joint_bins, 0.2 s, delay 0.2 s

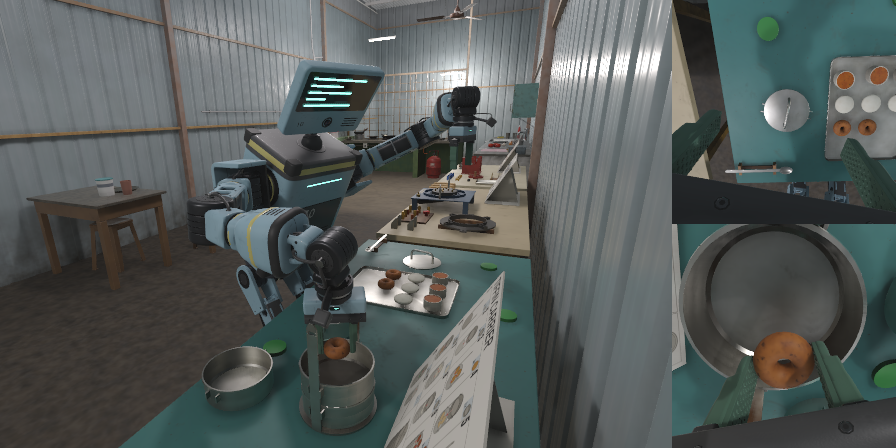R joints 118 53 -96 66 100 -90 62, 574 -432 108, -9 12 -99, -76 -65 -1, 50. L joints 147 47 -92 87 -69 112 -137, 498 307 372, 0 0 -100, 0 -100 0, 110. Torso joints 415. Base. Camera 986 -897 534, -63 72 -28, 76 65 -3

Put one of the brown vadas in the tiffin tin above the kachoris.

123 127 128 127 127 132 127 113 128 128 128 128 128 128 128 255 128 128 128 128
